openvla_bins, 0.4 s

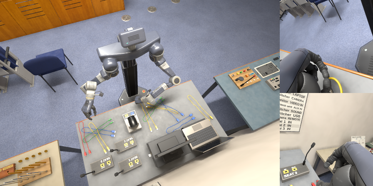R -355 180 1071, 16 78 61, -43 61 -66, 17, tips 15 24 124, 15 69 125, 6 43 75, -10 41 66, -21 39 59. L -10 96 1544, 0 44 90, 94 30 -15, 0, tips 18 -39 107, 20 -53 108, 6 -45 63, -10 -43 56, -22 -42 51. Base. Camera 1477, 0 -43 -90

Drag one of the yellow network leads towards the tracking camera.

128 128 128 128 128 128 45 128 128 128 128 128 128 128 128 128 128 128 128 128 128 128 124 132 157 130 128 128 0 128 128 128 128 128 128 128 128 128 128 128 128 128 128 128 128 128 128
